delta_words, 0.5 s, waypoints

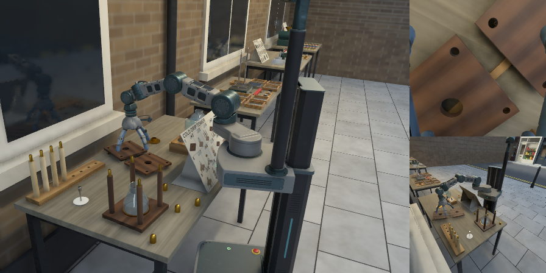R -342 762 1658, 7 100 -7, -64 -1 -77, 160, tips 0 -103 152, 102 0 152, 0 103 152, -103 0 153. Base. Camera 835, 2 39 92, 100 -6 0

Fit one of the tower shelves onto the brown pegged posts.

R left 44 up 7 away 33 tipaway 5 tipleft 5t500500499i500500500m500499500r500500499 B500500500
